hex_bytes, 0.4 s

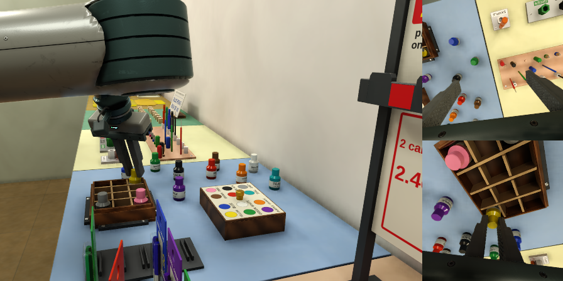R -183 284 775, 10 91 41, -97 0 24, 19. L -173 94 1037, 0 100 0, -24 0 97, 128. Base. Camera 353, 1 25 97, 100 -3 0

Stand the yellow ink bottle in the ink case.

80B7FF811800800800FF8800800800800800800000800800800
